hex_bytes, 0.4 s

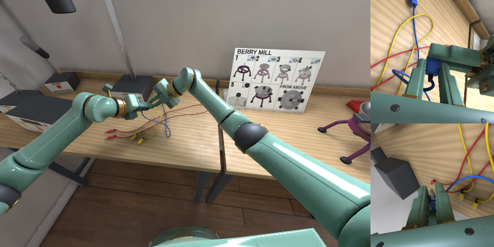R -151 361 442, -80 60 6, 57 79 -22, 11. L -164 352 413, 48 56 68, 80 -60 -6, 20. Base. Head -5 48. Camera 479, 0 74 67, 100 0 0

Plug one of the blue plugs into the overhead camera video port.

8008027CC800800800BD1800800800800800800FFF800800800800800
